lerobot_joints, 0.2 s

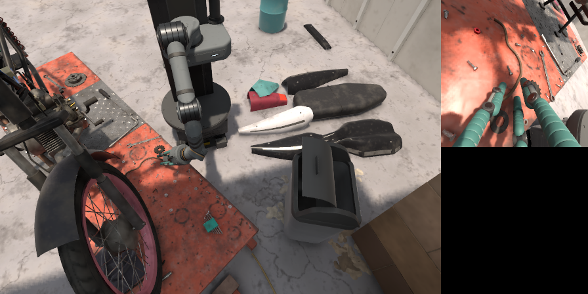R joints 25 -22 119 60 141 -61 106, 335 -264 27, -47 -63 -62, -37 -50 79, 36. Torso joints 435. Base. Camera 1110 -113 1143, -56 13 -82, 27 96 -4
{"j1.pos": 24.8, "j2.pos": -22.4, "j3.pos": 119.1, "j4.pos": 60.5, "j5.pos": 140.8, "j6.pos": -60.9, "j7.pos": 105.7, "grip.pos": 28, "t1.pos": 435.1, "forward.pos": 0.0, "left.pos": 0.0, "turn_left.pos": 0.0}

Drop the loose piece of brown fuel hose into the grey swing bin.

{"j1.pos": 24.2, "j2.pos": -21.5, "j3.pos": 120.7, "j4.pos": 57.8, "j5.pos": 141.2, "j6.pos": -61.5, "j7.pos": 104.9, "grip.pos": 28, "t1.pos": 435.1, "forward.pos": -0.2, "left.pos": 0.0, "turn_left.pos": 0.0}
